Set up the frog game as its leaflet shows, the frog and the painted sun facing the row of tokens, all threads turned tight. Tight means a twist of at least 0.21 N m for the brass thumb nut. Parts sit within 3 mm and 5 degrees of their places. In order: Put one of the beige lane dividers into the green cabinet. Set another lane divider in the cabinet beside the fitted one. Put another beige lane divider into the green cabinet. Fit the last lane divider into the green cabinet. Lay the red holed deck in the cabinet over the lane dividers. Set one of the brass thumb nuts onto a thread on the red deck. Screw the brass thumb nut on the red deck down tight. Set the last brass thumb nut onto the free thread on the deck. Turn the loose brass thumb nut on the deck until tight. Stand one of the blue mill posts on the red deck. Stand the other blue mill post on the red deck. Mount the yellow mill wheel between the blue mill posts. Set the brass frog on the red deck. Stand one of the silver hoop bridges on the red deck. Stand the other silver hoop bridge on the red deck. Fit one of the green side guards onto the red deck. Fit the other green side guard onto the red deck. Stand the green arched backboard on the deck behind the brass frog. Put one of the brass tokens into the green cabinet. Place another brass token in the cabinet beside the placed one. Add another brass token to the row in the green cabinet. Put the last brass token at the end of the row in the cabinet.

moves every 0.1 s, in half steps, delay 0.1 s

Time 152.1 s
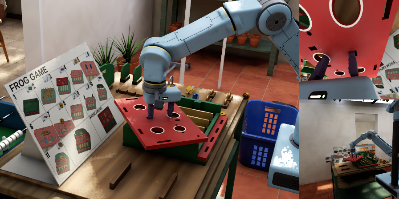C524 R513649542499600500404499471049e589567548

R518492566500534498500
R518492566500534498500
R517492568500536500500
R519492568500536500500
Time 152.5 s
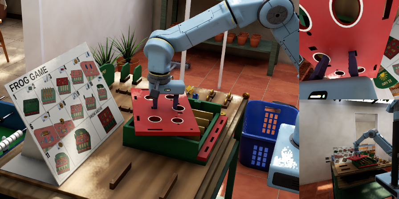C524 R517648554499600500400499494049e591563553

R518492566500536500500
R518500566500536498500
R518506564500534498500
R512514549500526500500
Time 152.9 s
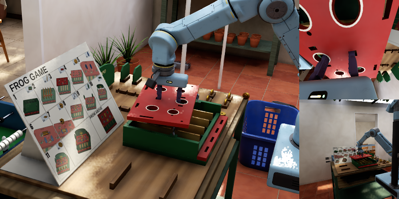C524 R521647571499600500403500525049e593561557

R508520528500514500500
R504516513500506500500
R501506504500502500500
hold
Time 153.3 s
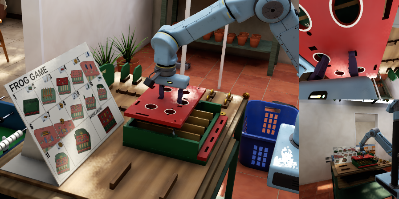C524 R522651578499600500407499538049e592561559

hold
hold
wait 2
R500504500
R500510502
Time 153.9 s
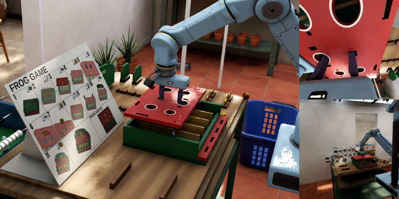C524 R522651578499600500407499538049e592561559

R500512502
R500508502
R500508500
R500512500
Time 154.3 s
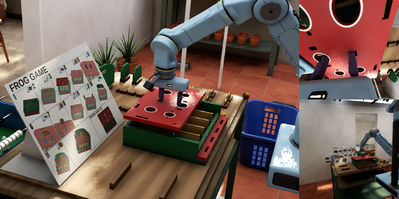C524 R522654579499600500407499538049e591562559

R500518498e491510490
R500522498
R500520500
R502514502
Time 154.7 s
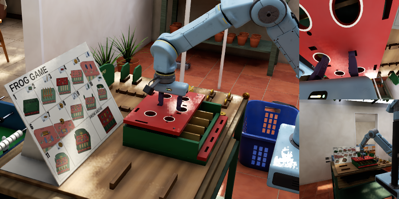C524 R522658578499600500407499538049e589564558

R502506500
hold
R500500500
hold
hold
R500502500500502500510
R500502500500502500509
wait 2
